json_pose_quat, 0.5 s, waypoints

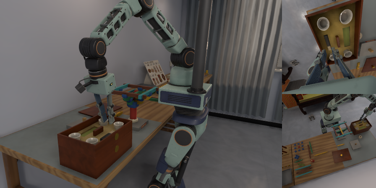R 196 459 982, 0 -26 -97, 100 1 0, 24. Base. Camera -245 1054 1273, 43 -87 -25, -89 -45 3
{"arm": {"position": [0.196, 0.459, 0.982], "rotation": [0.092, 0.699, 0.703, -0.093], "gripper": 0.024}, "base": [0.000, 0.000, 0.000]}

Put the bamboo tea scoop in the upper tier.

{"arm": {"rotation": [0.092, 0.699, 0.703, -0.094]}, "base": [0.000, -0.017, 0.002]}
